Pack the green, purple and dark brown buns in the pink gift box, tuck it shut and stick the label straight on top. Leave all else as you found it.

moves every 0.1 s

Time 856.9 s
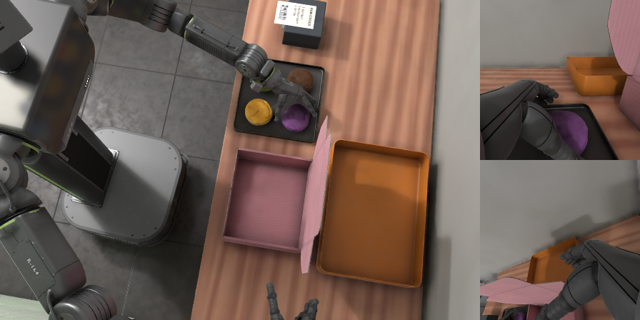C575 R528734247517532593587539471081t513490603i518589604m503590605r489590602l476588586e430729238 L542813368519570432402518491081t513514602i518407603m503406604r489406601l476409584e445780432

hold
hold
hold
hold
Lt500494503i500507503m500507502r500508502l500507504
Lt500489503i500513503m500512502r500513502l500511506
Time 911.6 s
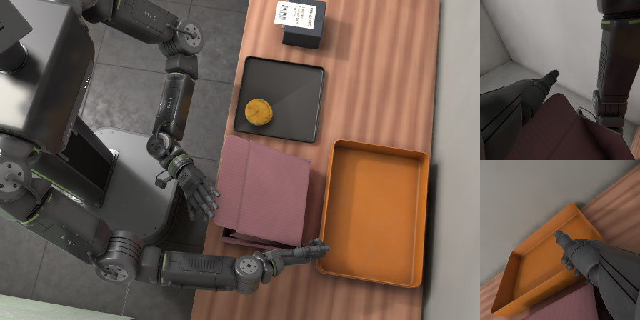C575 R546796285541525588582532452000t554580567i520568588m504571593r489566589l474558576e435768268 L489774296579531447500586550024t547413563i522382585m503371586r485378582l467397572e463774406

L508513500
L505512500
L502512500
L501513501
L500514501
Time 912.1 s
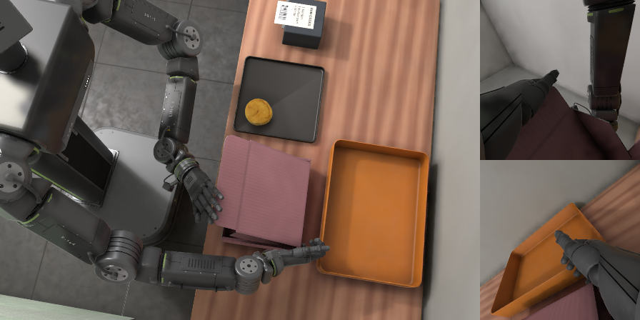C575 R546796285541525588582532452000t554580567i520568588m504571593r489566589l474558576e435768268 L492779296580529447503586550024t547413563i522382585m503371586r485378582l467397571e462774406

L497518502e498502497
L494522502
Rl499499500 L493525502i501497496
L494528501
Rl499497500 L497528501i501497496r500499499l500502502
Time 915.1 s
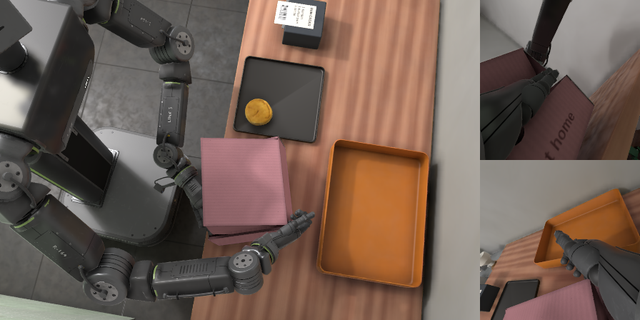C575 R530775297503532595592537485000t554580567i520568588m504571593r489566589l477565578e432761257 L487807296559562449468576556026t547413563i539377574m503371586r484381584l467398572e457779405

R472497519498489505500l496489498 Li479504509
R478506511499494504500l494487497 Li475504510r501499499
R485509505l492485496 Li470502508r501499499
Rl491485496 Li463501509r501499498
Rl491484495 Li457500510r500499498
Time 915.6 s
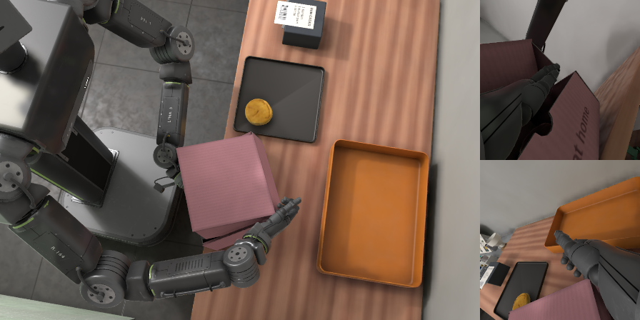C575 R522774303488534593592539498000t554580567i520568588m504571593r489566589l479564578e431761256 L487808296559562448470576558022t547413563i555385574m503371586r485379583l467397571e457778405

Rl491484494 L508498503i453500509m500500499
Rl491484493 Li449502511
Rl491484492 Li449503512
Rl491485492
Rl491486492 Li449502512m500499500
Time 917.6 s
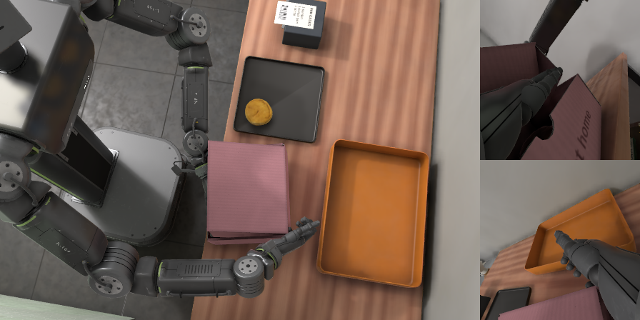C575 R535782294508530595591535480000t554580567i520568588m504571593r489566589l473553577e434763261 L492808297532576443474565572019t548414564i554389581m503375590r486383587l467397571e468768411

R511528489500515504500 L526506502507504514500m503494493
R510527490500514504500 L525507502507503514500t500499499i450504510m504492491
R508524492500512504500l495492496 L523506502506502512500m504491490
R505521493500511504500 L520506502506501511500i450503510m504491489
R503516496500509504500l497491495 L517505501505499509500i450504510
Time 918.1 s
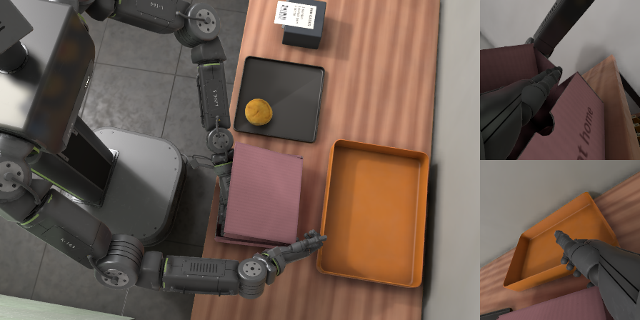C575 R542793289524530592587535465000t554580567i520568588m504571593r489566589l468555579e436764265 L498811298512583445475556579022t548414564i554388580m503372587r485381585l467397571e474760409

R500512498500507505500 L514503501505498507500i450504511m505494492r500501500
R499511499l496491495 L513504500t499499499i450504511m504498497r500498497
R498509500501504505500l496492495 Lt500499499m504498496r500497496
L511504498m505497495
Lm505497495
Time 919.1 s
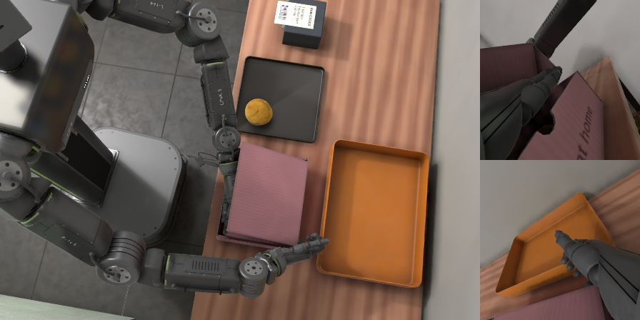C575 R544795288527532591585536462000t554580567i520568588m504571593r489566589l473553577e437764266 L500811299508584446477555580023t548414564i554388580m503369584r486381585l467397571e475759408

R497501501 L494496502501499501500t498499499
R497500501500501501500 L488495503501499501500i451504510m507497496
R497499501l495497499 L483495504m507497496l500501501
R498499501500500500500l495499499 L479496505
R499499501l496500500 L476496505502497500500i463504504
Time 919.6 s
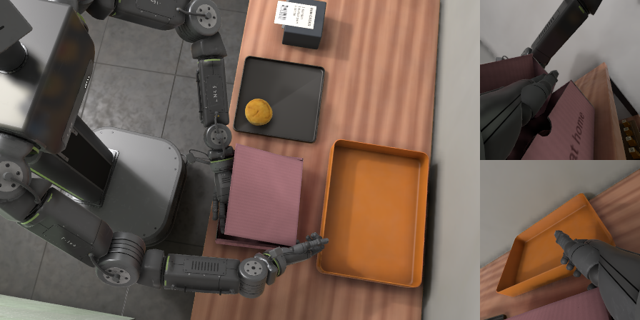C575 R543795288527532591586535463000t554580567i520568588m504571593r489566589l469551575e437764266 L492808300508583444478556580023t546413563i526388589m506367581r486381585l467398573e475759411

Rl497500500 L470499506501495499500i470505503
R501499500l500504501 L461502506499494496500i497497497m499502502r500501500l500498499e490513510
R502499500l504506501 L453504507497491492500i510490493m498504505r500498497e478526512
Rl504506501 L448506508495489489500i511490493m497503504e467537511
R500499500500501499500 L451504508494487488500i508494495m498502503l500500499
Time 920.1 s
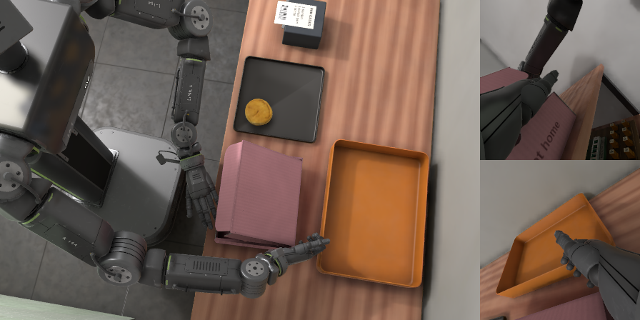C575 R544795288527531591586536462000t554580567i520568588m504571593r489566589l471557576e438764267 L476810302522580444474560576024t546413563i518382584m505371585r486381586l467396571e469766416

R498500500501503498500l502502500 L460499505493486486500i506497497
R498501498502506497500 L475490501493486486500
R499502497502509496500 L491481497493486485500
R499502497502509495500 L504475494493486486500l499499498
R499502498502508496500 L511471493493485486500e491509485
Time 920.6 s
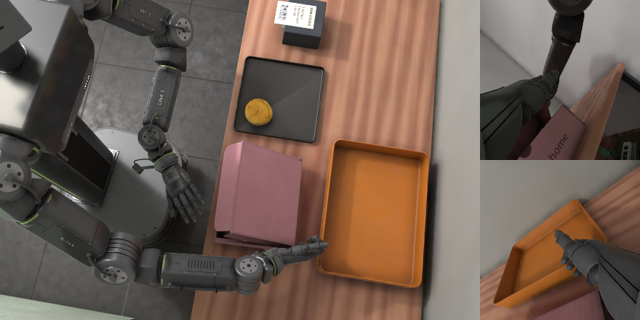C575 R544795286537528589583532455000t554580567i520568588m504571593r489566589l473558576e435767267 L470804302548567444474572564025t546413563i522380582m504371586r486381585l467398573e456778415

R499500499502506497500 L512472493494486487500
L511475493494488488500
L508480494495491490500l500498498
L506485496497493492500
L503491498498496495500l500498498
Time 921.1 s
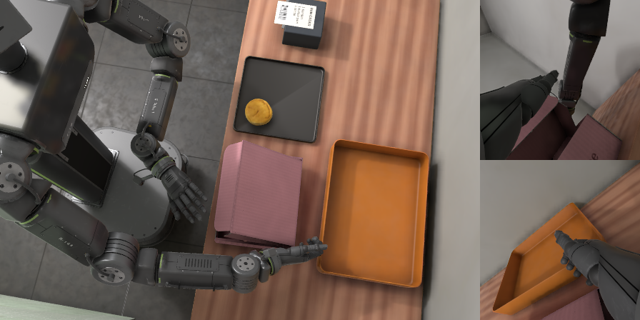C575 R545796286541526587582532452000t554580567i520568588m504571593r489566589l473558576e433769267 L475794299566555448476580555025t546413563i522380582m504371586r486381585l467397572e454780409

L502495500l500499498
Ll500499498
hold
Ll500499499
hold
R499498501
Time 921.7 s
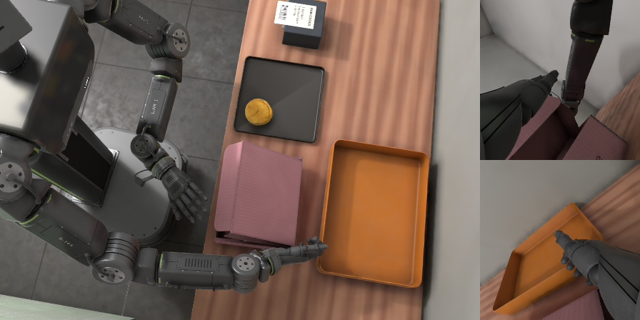C575 R545796286541526587582532452000t554580567i520568588m504571593r489566589l473558576e433769267 L476794299567554448477581554025t546413563i522380582m504371586r486381585l467397572e454781409

R501491500e503494495 L500501500500499501500l499499498
R502482499500499500500 L502502499500499502500
R498472500499495501500 L503502498500499503500
R491467504499491502500 L503502497l500499499
R483467510498486503500 L503503498501499503500r500501500
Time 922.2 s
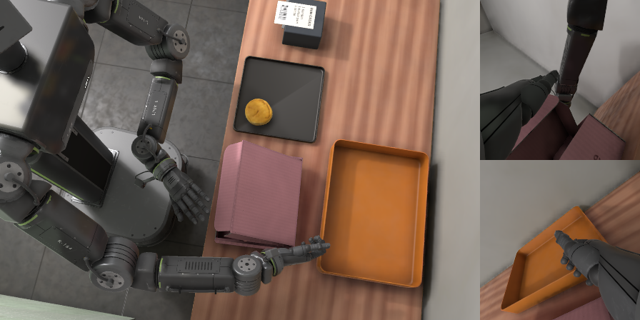C575 R544788286537526589584532456000t554580567i520568588m504571593r489566589l473558576e433765263 L477795298566555449474580554025t546413563i522380582m504371586r486381585l466397572e453781408

R476470516498482504500 L503503498r499498497
R472473520498480504500 L504502498500499503500l500499498
R469474523498479505500 L504502498
R467474525497479505500 L503502498500499503500r500497496
R465475527497479505500 L503502499r500497496l500499499
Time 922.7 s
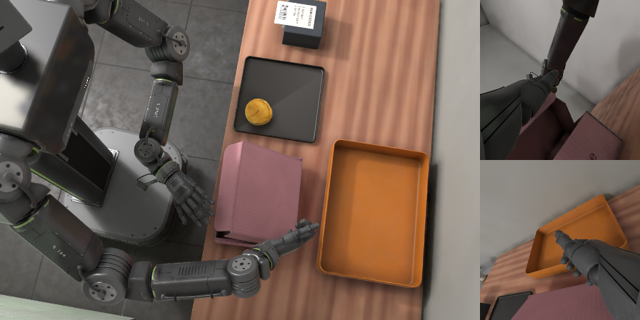C575 R532777294511531594590537478000t554580567i520568588m504571593r489566589l473558576e431762256 L478796297564558450470579554025t546413563i522380582m504371586r485381586l467397572e453781406

R465477527498479504500 L502502499501500502500
R467481525498481504500 L502502499500500502500
R472490519499486503500 L503502499500500502500l500499498
R478500513 L503501499500499502500
R486504507 L502501499
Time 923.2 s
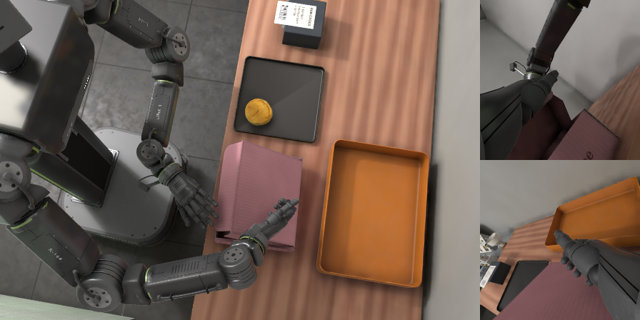C575 R519771303487534593591541498000t554580567i520568588m504571593r489566589l473558576e429761253 L480797296563560451468578554025t546413563i522380582m504371586r485381585l467397572e454781405

Ll500499499
R497501502500499500500 Ll500499499
Lr500501500
Lr500498497l499499499
Lr500497496
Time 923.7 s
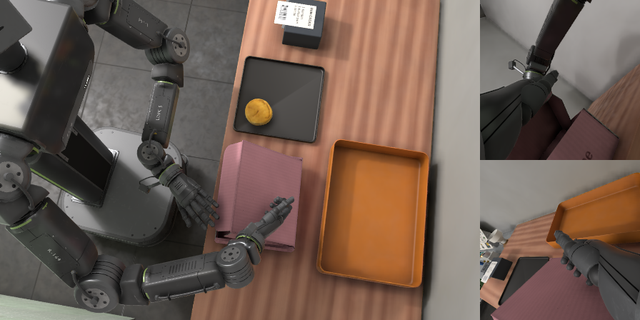C575 R518772303486534593591541499000t554580567i520568588m504571593r489566589l473558576e428761253 L480798296563561451467577554025t546413563i522380582m504371586r486382586l466396571e453781405

hold
R498500501 L500500501
R495505501 L502505501500500502500e504498499
R491510502 L504512501501500504500
R489512502 L502518501501500507500
R489511502 L498521501501500510500
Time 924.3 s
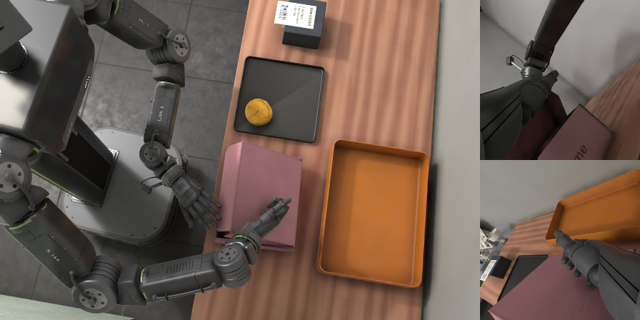C575 R516775304486534593591541499000t554580567i520568588m504571593r489566589l473558576e426763253 L481801296560564452464576555025t546413563i522380582m504371586r486380584l466396570e454781405

R490511502 L494522501501500512500r500498497
R491511502 L492522502502500514500r499498497
R492512502 L491522502502500514500r499498496
R493511502 L491520502502500513500r499498496
R494512502 L491513502501500511500r499498496
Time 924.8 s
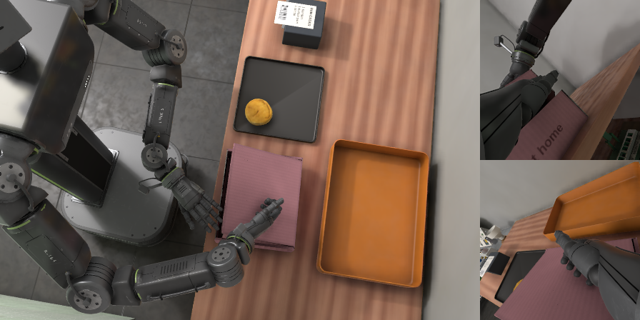C575 R512780304486534593591541499000t554580567i520568588m504571593r489566589l473558576e422765252 L478811296548575453451566556025t546413563i522380582m504371586r486379583l466396570e451782405

R494512502 L490506502501500510500r499499496e502499501
R495509502 L492501502
Lr499499496
Lr499499497
hold
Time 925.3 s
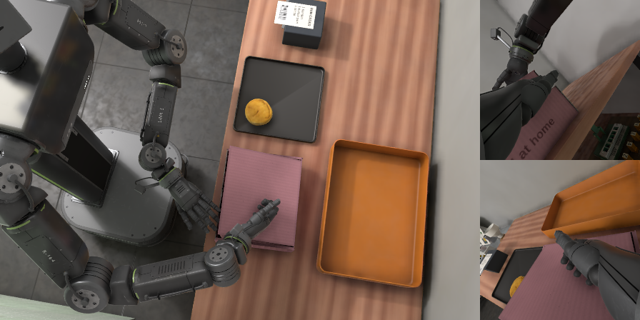C575 R511783304486534593591541499000t554580567i520568588m504571593r489566589l474558576e421767253 L475813296541579454445561557025t546413563i522380582m504371586r485378579l466396570e452782405

Rl499500501
Lr499499500
hold
Lr499500501
L501500501
Lr500500501
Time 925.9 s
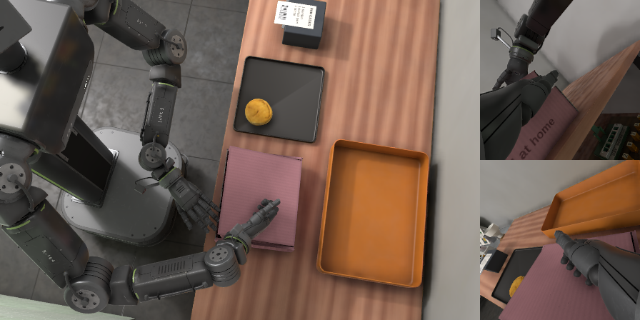C575 R511783304486534593591541499000t554580567i520568588m504571593r489566589l474558577e421766253 L475812296541579454445561557025t546413563i522380582m504371586r485378580l466396570e452782405

hold
Rl499499500
Lr499501501
Rl499499499 Lr499501501
hold
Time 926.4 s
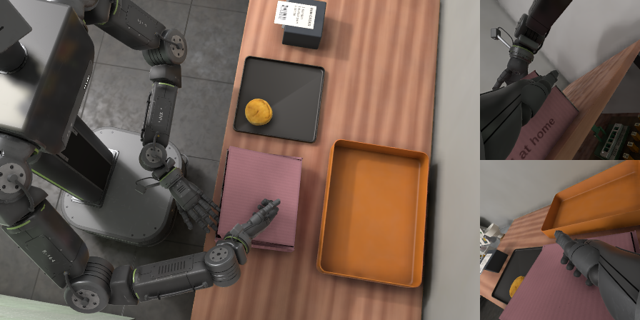C575 R511783304486534593591541499000t554580567i520568588m504571593r489566589l473557577e421767253 L475813296541579454445562557025t546413563i522380582m504371586r485379581l466396570e452782405

R499501501 L496499501r499500501
R498504501 L489499502
R497507501l499500500 L481497503r499501501
R496509501 L474494504r500499500
R496509501 L475486512
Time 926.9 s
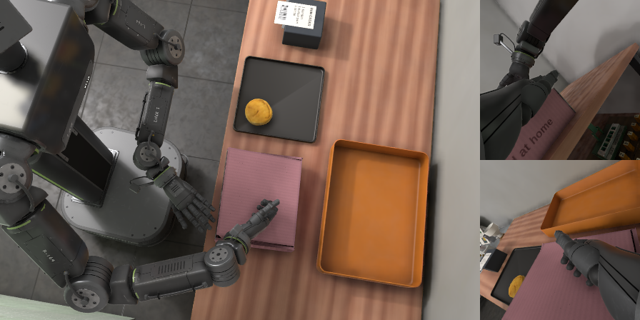C575 R510785304486534593591541499000t554580567i520568588m504571593r489566589l473557576e420767253 L470812297541579454445561557025t546413563i522380582m504371586r484379582l466396570e449784405

R497509501l500501501 L482475525e501497523
R497509501 L493470541500498499500e505492537
R498509502 L503472553499496498500e505489547
R498508502 L510477562498493497500e500487554
R499508502 L514481566498491496500e497484558
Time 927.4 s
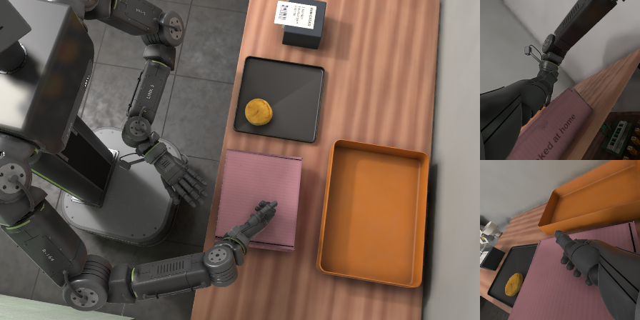C575 R509789304486534593591541499000t554580567i520568588m504571593r489566589l474558577e419768254 L467802313544578455444563554025t546413563i522380582m504371586r485378582l466396570e450781421

R499506502 L517483568498490495500e494481559
R499504501l499501500 L517484568498490495500e492477558
R499497501 L516486563498491495500e491475553
R499486501l498500500 L514487555498492495500e492475545
R499477497499498497500 L511490543498493496500
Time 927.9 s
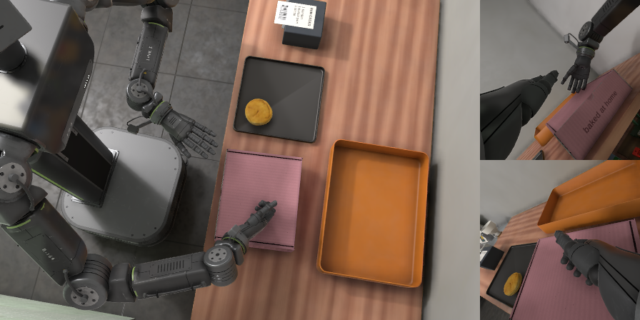C575 R509790304486534593591541499000t554580567i520568588m504571593r489566589l473558577e419768254 L474795340554573459442568545025t546413563i522380582m504371586r485378582l466396570e446772444

R498472490497495493500l500499500 L508493530499495497500
R498473484495492489500l501500500 L504496518
R497476480493489486500e503486489 L502498509
R497480480492489486500
R497484481493490487500
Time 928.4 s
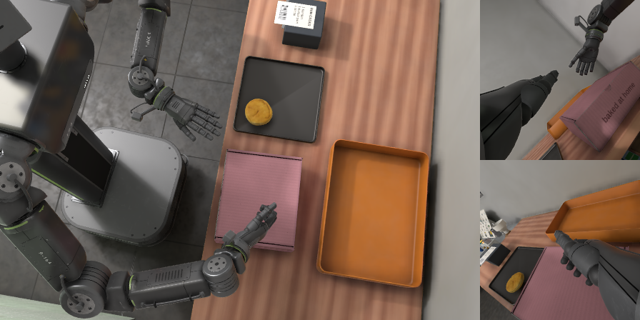C575 R509780298482543588596527507000t554580567i520568588m504571593r489566589l473558577e420764250 L477793348558572461442570541025t546413563i522380582m504371586r485378582l466396570e445767450

R497488485494492489500
R498491489496494492500
R498494494497496495500
hold
R499498499
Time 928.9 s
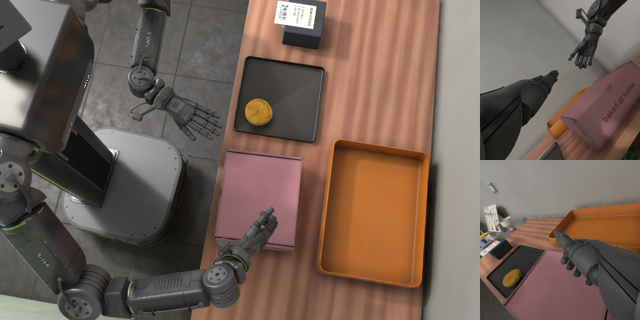C575 R508776293480550584598517513000t554580567i520568588m504571593r489566589l473558577e420762248 L477793348558572461442570541025t546413563i522380582m504371586r485378582l466396570e445767450

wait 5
L498500500
hold
hold
hold
hold
Rt499501499i500505503m500502502
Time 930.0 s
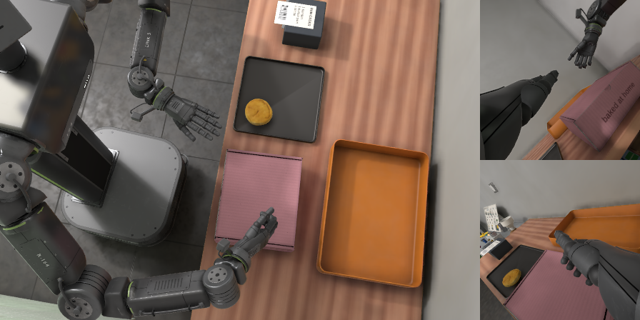C575 R508776293479551584598517514000t554580567i520568588m504571593r489566589l473558577e420761248 L477793348558572461442570541025t546413563i522380582m504371586r485378582l466396570e445767450

Rt497503498i501524507m500517507r499508504l500503502
Rt496505497i502541501m500538505r498526508l498514506
Rt495505497i502542491m500544496r497541502l496528505
Rt495504498i501527487m500535488r497540491l494537495
Ri501511491m500519488r498525488l495529489
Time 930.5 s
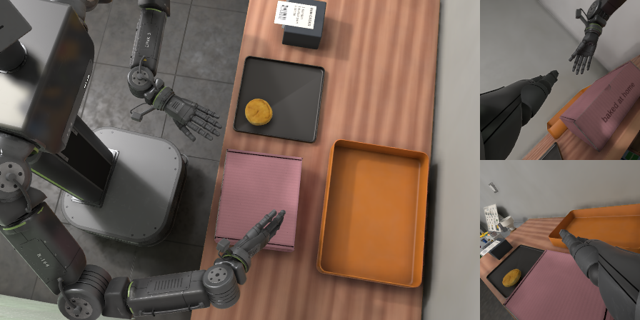C575 R508776293479551584598517514022t548586563i522619584m504623592r486613590l468594580e420761248 L477793348558572461442570541025t546413563i522380582m504371586r485378582l466396570e445767450

Rm500509492r499511492
Rm500504496r500506495l499505495
Ri500499500m500502498r500504496 Lt501500500
Rl500501499 Lt509506503i500504504m500502502r500501501
Ri500499500 Lt519527517i499513513m500511510r501521515l501508507
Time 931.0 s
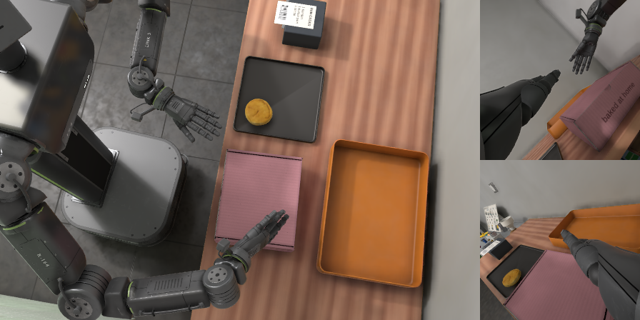C575 R508776293479551584598517514023t547587563i522616587m504629586r485620584l466603572e420761248 L477793348558572461442570541026t552416565i522382584m504373587r485380583l466396571e445767450

Ri500504495r500499500 Lt511552532i498522518m501521515r504560516l506537517
Lt483572537i498522515m501531515r506581487l513564500
Rr500499500 Lt451572525i499519511m501528510r505561457l514558473
Rr500503496 Lt455544510r503526460l504532466
Lt472525499l505508480
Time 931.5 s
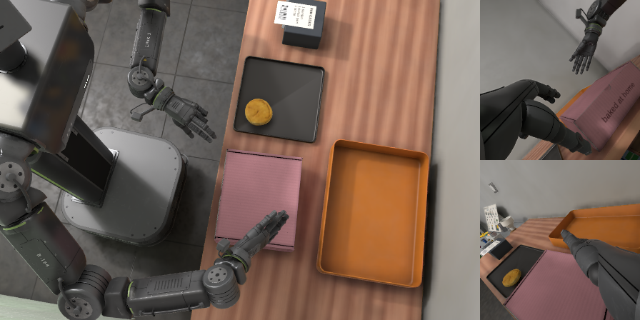C575 R508776293479551584598517514024t547587563i522618584m504629586r486618587l466603572e420761248 L477793348558572461442570541081t519503605i520410604m505410605r492466558l480467555e445767450

Lt489510497r500500495l503500495
Ri500499500 Ll502500496
Ri500502497
R499500500500499499500 L500500502500499500500t499491501i500507501m500504500
R499501499499498498500 L502500507t500485501i500513501m500510499
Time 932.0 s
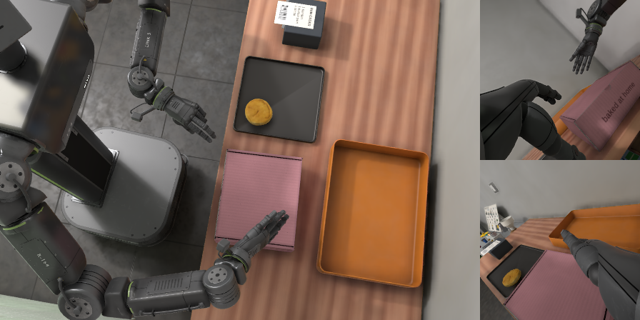C575 R508776293479551584598517514024t547587563i522618585m504629586r486619586l466603572e420762248 L477793349558572461441570541078t512505604i520416605m505413606r491466556l482468550e445767450

R499501498 L502500508500499499500t500485501i500514501m500511500
R499500499 Lt500487500i500511500m500511500
Lt500487500i500511500m500512500
Lt500493500i500511500m500512500
Lt500494500i500505500m500512500
